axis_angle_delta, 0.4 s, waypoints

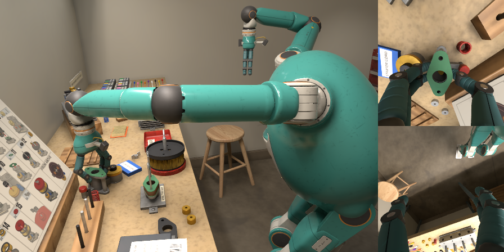R 247 -401 1081, 0 0 -100, 0 100 0, 126, tips 0 -75 146, 12 74 147, -12 74 147. L 650 316 904, 0 -3 -100, 36 93 -3, 32, tips 0 25 145, 12 -24 146, -12 -24 147. Base. Camera 125 1020 1374, 27 -89 -37, -96 -26 -6

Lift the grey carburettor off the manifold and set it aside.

right position: 0.0 0.0 0.0
left position: 0.0 0.0 -0.2; rotation: -0.44 0.90 -0.03 0.2; gripper: 4.7; thumb: 0.0 1.0 0.0; index: 0.0 -1.0 0.0; middle: 0.0 -1.0 0.0
base: 0.0 0.0 0.0
